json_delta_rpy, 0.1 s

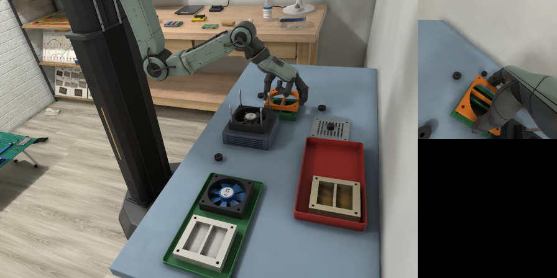R 560 112 55, 1 0 -100, 99 14 1, 107, tips 20 -4 149, 31 122 150, 8 121 150, -13 52 67. Camera 876 -818 623, -46 66 -60, 86 50 -12

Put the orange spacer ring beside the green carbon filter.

{"arm": {"position": {"x": -0.5, "y": -0.5, "z": -4.1}, "grip": 0.79}}
